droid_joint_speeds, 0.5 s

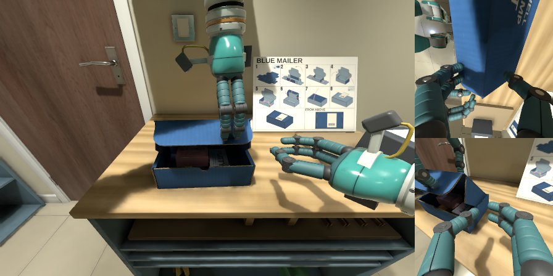R joints 3 50 -29 130 -5 -26 134, 426 -156 109, 84 49 -26, 51 -86 1, 15, tips 0 -17 145, 12 15 146, -12 15 146. L joints 94 27 -75 80 92 -84 -104, 462 -40 153, -5 -7 -100, 100 6 -5, 71, tips 0 45 145, 12 -43 147, -12 -44 146. Torso joints 479. Base. Head 0 31. Camera 198 0 276, 85 0 -52, 0 -100 0

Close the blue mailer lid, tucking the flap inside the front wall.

[1.02, 0.84, -0.88, -0.54, 0.15, 1.06, -0.06, 0.87, 0.000, 0.000, 0.000, 0.000, 0.000, 0.000, 0.000, 0.002, 0.001, 0.00, 0.00, 0.00, 0.00, 0.00, 0.00, 0.00, 0.44, 0.000, 0.000, 0.000, 0.000, 0.000, 0.000, 0.000, 0.000, 0.000, 0.000, 0.000, 0.000, 0.000, 0.00, 0.00]
